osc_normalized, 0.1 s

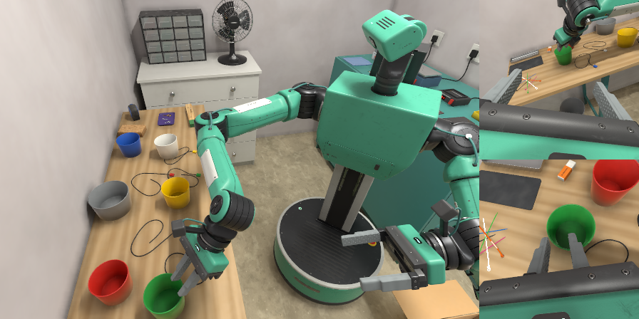R 825 -205 111, 60 -26 -75, -38 -92 1, 29. L 641 92 233, 53 -80 -27, -83 -42 -38, 110. Camera 974 48 693, -64 -42 -65, -55 83 0

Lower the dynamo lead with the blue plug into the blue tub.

[-0.137, -0.011, -0.003, -0.004, -0.019, 0.017, 0.48, 0.000, 0.000, 0.000, 0.000, 0.000, 0.000, -1.00]
